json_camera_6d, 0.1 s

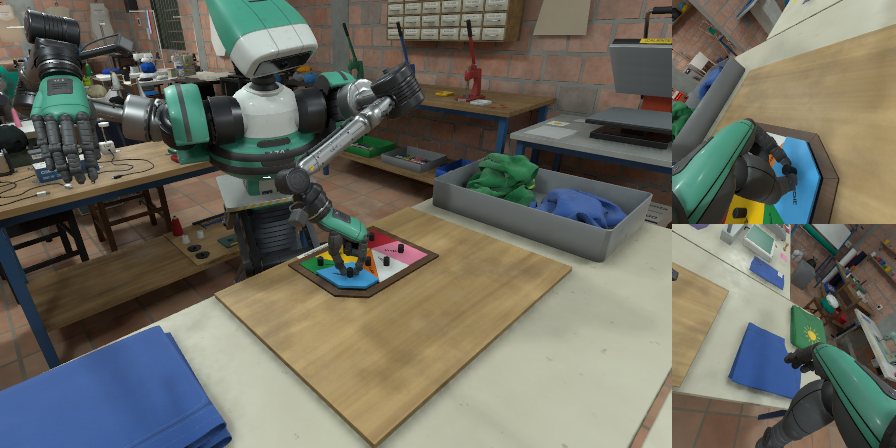R -400 -100 675, 3 89 44, 38 40 -83, 96, tips 15 -12 123, 21 106 124, 4 106 125, -13 107 122, -28 104 102. L 30 94 857, 5 88 47, -100 4 3, 3, tips 15 -34 125, 16 -58 126, 7 -45 63, -10 -43 56, -22 -42 51. Camera 511, -3 -90 -44
{"right": {"position": [-0.400, -0.100, 0.675], "rotation": [0.923, -0.199, 0.331, 0.384, 0.399, -0.832], "gripper": 0.096, "thumb": [0.015, -0.012, 0.123], "index": [0.021, 0.106, 0.124], "middle": [0.004, 0.106, 0.125], "ring": [-0.013, 0.107, 0.122], "little": [-0.028, 0.104, 0.102]}, "left": {"position": [0.030, 0.094, 0.857], "rotation": [-0.008, 0.476, -0.879, -0.999, 0.039, 0.031], "gripper": 0.003, "thumb": [0.015, -0.034, 0.125], "index": [0.016, -0.058, 0.126], "middle": [0.007, -0.045, 0.063], "ring": [-0.010, -0.043, 0.056], "little": [-0.022, -0.042, 0.051]}}

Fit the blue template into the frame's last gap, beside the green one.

{"right": {"position": [-0.400, -0.101, 0.675], "rotation": [0.923, -0.199, 0.331, 0.384, 0.399, -0.832], "gripper": 0.096, "thumb": [0.015, -0.012, 0.123], "index": [0.021, 0.106, 0.124], "middle": [0.004, 0.106, 0.125], "ring": [-0.013, 0.107, 0.122], "little": [-0.028, 0.104, 0.102]}, "left": {"position": [0.029, 0.098, 0.860], "rotation": [-0.009, 0.475, -0.880, -0.999, 0.038, 0.031], "gripper": 0.000, "thumb": [0.016, -0.044, 0.122], "index": [0.017, -0.048, 0.123], "middle": [0.007, -0.045, 0.063], "ring": [-0.010, -0.043, 0.056], "little": [-0.022, -0.042, 0.051]}}
